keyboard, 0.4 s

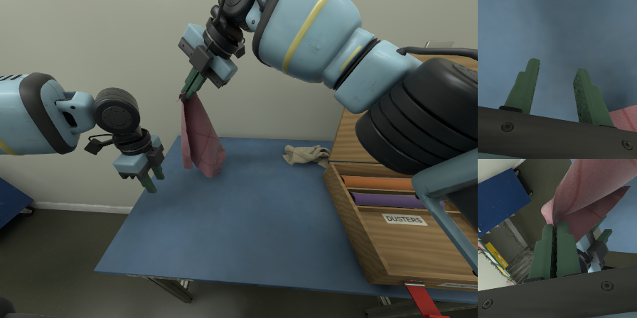R -123 137 399, -65 75 12, 70 65 -29, 2. L -230 343 285, 0 100 -1, 9 1 100, 37. Base. Head 5 42. Camera 450, 0 67 74, 100 0 0

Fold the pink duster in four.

R> x2
